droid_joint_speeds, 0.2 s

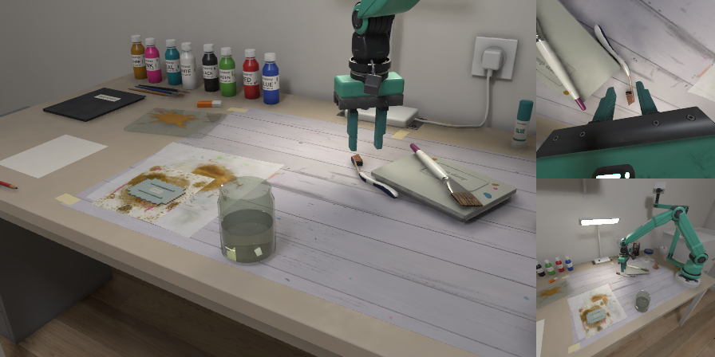R joints 33 37 92 52 17, 428 -279 66, 0 0 -100, 77 64 0, 36. Camera 80 557 448, 50 -74 -45, -84 -54 -3

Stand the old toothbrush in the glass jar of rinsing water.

[-0.01, 0.04, -0.03, 0.00, 0.01, 0.67]
